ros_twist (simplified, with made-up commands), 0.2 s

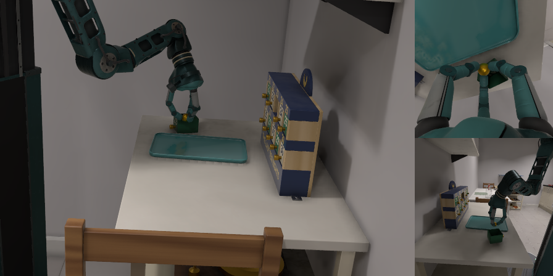R 240 386 68, -1 13 -99, -91 42 6, 21, tips 0 -19 152, 16 9 152, -17 10 152. Base. Camera 1025 -971 583, -43 83 -35, 87 48 7

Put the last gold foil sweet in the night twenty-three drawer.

twist: {linear: {x: -0.076, y: 0.140, z: 0.043}, angular: {x: -0.35, y: -0.05, z: 0.62}}
gripper: {position: 0.006}
thumb: {thumb_x: 0.000, thumb_y: 0.000, thumb_z: 0.000}
index: {index_x: 0.000, index_y: 0.000, index_z: 0.000}
middle: {middle_x: 0.000, middle_y: 0.000, middle_z: 0.000}
cmd_vel: {linear: {x: 0.000, y: 0.000}, angular: {z: 0.00}}
